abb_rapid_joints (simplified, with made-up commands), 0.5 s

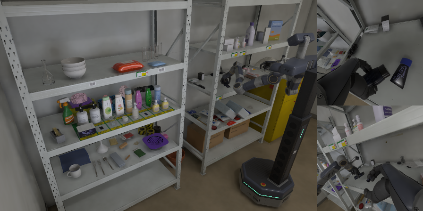R joints 52 28 -24 125 80 -90 31, 406 -139 241, 4 85 -52, 97 10 24, 30, tips 15 26 123, 23 71 125, 6 71 124, -10 40 65, -22 39 59. L joints 23 61 -55 80 25 -99 78, 606 156 77, 1 -24 -97, -74 -66 15, 40, tips 15 -19 124, 24 -74 125, 7 -74 125, -10 -43 56, -22 -41 51. Torso joints 746. Base. Camera -821 1923 942, 74 -48 -47, -54 -84 0
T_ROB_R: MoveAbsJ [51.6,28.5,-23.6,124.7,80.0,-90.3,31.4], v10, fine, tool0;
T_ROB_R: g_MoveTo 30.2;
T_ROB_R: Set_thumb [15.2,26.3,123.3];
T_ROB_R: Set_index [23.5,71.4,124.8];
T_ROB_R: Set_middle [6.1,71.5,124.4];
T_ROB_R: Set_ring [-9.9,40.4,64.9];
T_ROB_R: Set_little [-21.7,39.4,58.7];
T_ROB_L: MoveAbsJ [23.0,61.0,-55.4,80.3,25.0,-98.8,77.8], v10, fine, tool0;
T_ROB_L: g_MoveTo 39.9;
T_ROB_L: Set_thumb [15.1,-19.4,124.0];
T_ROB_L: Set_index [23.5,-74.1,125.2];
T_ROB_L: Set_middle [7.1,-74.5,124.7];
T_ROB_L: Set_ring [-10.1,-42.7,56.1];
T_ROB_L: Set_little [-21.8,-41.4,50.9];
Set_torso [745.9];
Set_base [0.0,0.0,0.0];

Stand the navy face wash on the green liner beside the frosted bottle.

T_ROB_R: MoveAbsJ [48.1,29.6,-23.3,113.3,92.4,-90.2,12.1], v100, fine, tool0;
T_ROB_R: g_MoveTo 44.1;
T_ROB_R: Set_thumb [15.1,17.5,123.9];
T_ROB_R: Set_index [23.3,76.7,125.0];
T_ROB_R: Set_middle [6.1,76.8,125.4];
T_ROB_R: Set_ring [-10.0,40.5,66.0];
T_ROB_R: Set_little [-21.1,39.4,59.2];
T_ROB_L: MoveAbsJ [27.5,51.2,-50.5,101.8,34.8,-99.3,76.1], v300, fine, tool0;
T_ROB_L: g_MoveTo 24.9;
T_ROB_L: Set_thumb [18.4,-57.5,111.0];
T_ROB_L: Set_index [21.3,-52.5,119.2];
T_ROB_L: Set_middle [6.1,-54.7,117.9];
T_ROB_L: Set_ring [-10.3,-42.1,56.3];
T_ROB_L: Set_little [-21.2,-41.0,51.3];
Set_base [-0.1,0.0,0.0];
